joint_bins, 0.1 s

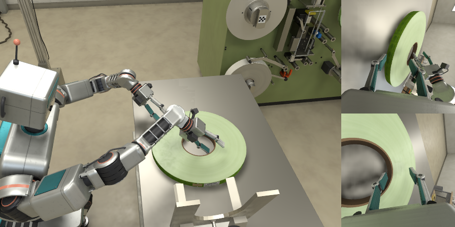R joints 133 1 -109 49 -123 80 -42, 907 -84 1009, 69 -13 -71, 67 -26 69, 74. L joints 86 43 -40 115 -137 84 82, 705 142 1002, 62 -57 -54, 39 -37 84, 76. Torso joints 140. Camera 562 -918 2045, 12 71 -69, 99 -15 2

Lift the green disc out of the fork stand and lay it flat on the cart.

134 129 128 132 129 133 127 131 129 130 130 130 130 130 128 135 128
